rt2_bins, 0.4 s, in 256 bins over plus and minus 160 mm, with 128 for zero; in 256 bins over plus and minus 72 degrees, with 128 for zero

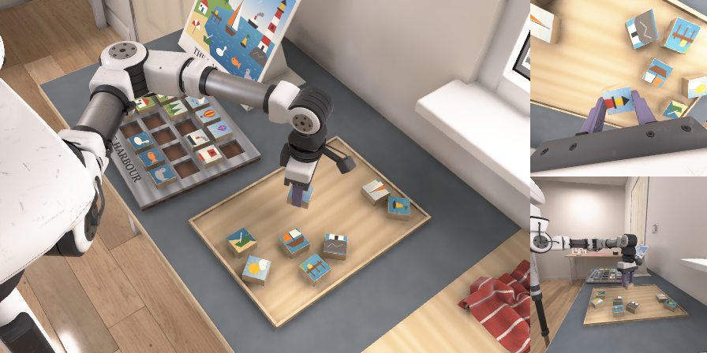R 678 -109 82, 0 0 -100, -90 -45 0, 44. Base. Camera 100 -552 982, 47 44 -76, 71 -71 3

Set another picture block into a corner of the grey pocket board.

0 131 176 131 128 128 194 176 128 128 128
